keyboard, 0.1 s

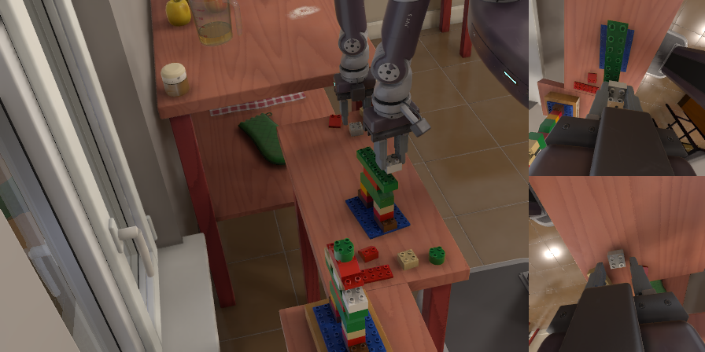R 118 949 1285, 0 100 0, -99 0 -10, 45. L 154 815 954, 0 100 0, 96 0 28, 30. Base. Camera 1759, -8 65 75, 99 12 0

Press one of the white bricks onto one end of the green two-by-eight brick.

L> a1 f5 s1 x30
